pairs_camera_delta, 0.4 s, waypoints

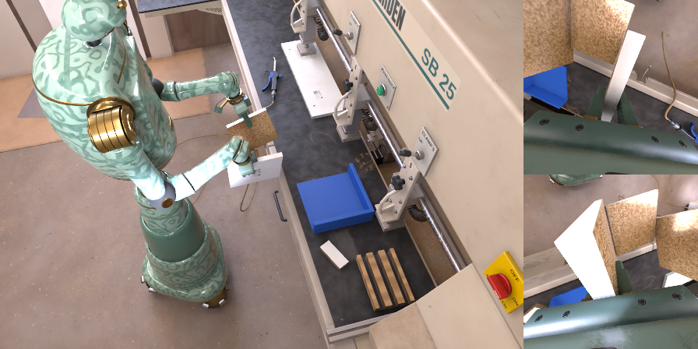R -44 -24 1611, 20 29 93, -25 -91 34, 18. L -54 -214 1723, 36 64 68, -30 -61 73, 22. Base. Camera 2379, -4 -58 -82

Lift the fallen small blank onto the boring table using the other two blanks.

R: position x=-2 y=-8 z=+1 rotation rx=+4.0 ry=-0.6 rz=+0.1 grip=-18 | L: position x=+2 y=+4 z=-7 rotation rx=-4.3 ry=+0.6 rz=-1.1 grip=-22 | base forward=+51 left=-15 turn_left=+0.0
